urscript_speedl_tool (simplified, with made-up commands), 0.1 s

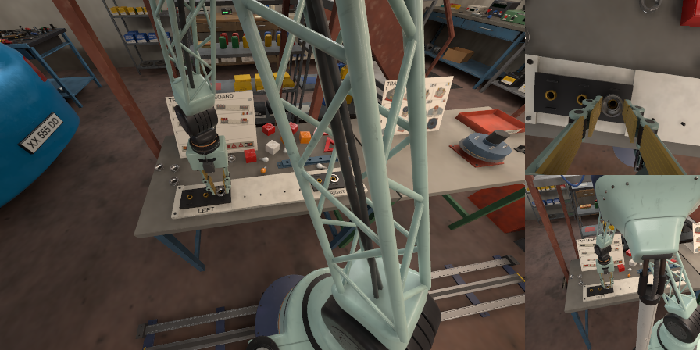R -181 606 427, -1 100 0, 99 1 15, 43. Base. Camera 675, 0 77 63, 100 0 0

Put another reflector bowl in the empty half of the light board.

speedl(in_tool([-0.009, -0.002, 0.011, 0.00, 0.00, 0.00]), a=5)
rq_move(206)
set_base([0.000, 0.000, 0.00])
